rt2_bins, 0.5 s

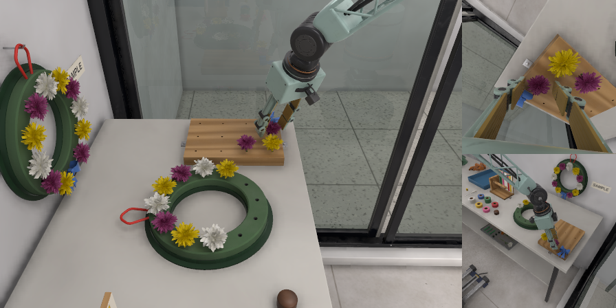R 706 -708 45, 20 -34 -92, 87 50 0, 69. Base. Camera 812 238 655, 2 -80 -61, -100 -2 -1

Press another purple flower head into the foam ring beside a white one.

0 128 128 128 128 128 128 178 128 128 128
